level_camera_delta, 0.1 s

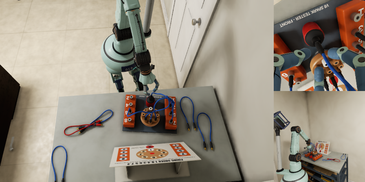R 76 1051 591, 19 95 -25, 57 -31 -76, 34, tips 0 -25 147, 22 12 147, -21 12 146. Base. Camera 1213, 0 87 49, 100 0 0

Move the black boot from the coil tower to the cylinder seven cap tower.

R507520490500500500500i500500499m500500500 B500500500
